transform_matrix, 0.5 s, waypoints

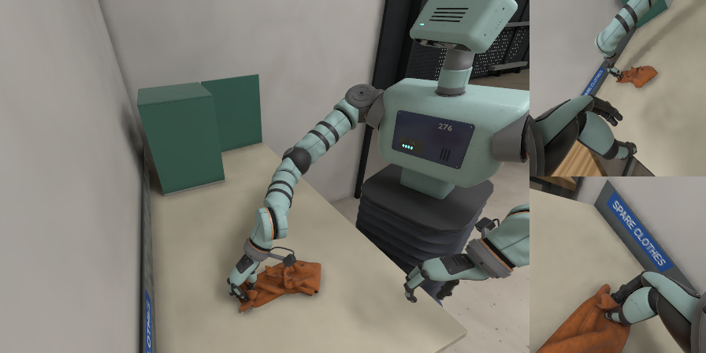R 672 -121 17, -5 1 -100, 98 -17 -5, 2, tips 12 29 105, 21 42 106, 4 45 105. L 447 180 134, 4 -3 -100, -73 68 -5, 40, tips 13 -13 105, 18 -66 105, 3 -66 105. Base. Camera 864 229 590, -53 -68 -51, -77 63 -4
right matrix: 0.172 0.984 -0.045 0.672 0.985 -0.172 0.011 -0.121 0.003 -0.046 -0.999 0.017; gripper: 0.002; thumb: 0.012 0.029 0.105; index: 0.021 0.042 0.106; middle: 0.004 0.045 0.105
left matrix: -0.681 -0.731 0.040 0.447 -0.732 0.680 -0.034 0.180 -0.002 -0.052 -0.999 0.134; gripper: 0.040; thumb: 0.013 -0.013 0.105; index: 0.018 -0.066 0.105; middle: 0.003 -0.066 0.105
base: 0.000 0.000 0.000

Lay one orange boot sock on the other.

right matrix: 0.252 0.967 -0.026 0.634 0.968 -0.252 0.011 -0.107 0.004 -0.028 -1.000 0.081; gripper: 0.000; thumb: 0.015 0.051 0.097; index: 0.017 0.032 0.101; middle: 0.004 0.038 0.102
left thumb: 0.013 -0.012 0.104
